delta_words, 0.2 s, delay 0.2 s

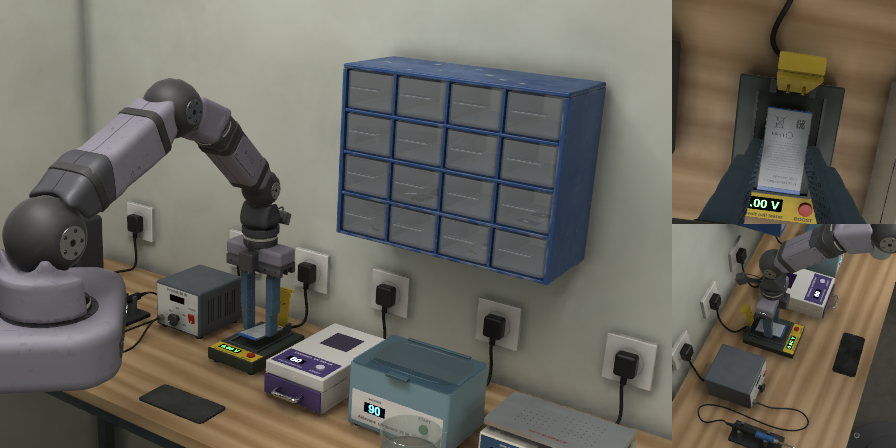R -116 713 1617, 1 100 1, 82 0 -58, 43. Camera 772, 1 30 95, 100 -4 0

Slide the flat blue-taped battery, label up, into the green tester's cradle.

R left 1 down 6 away 2 tipaway 0 close 2
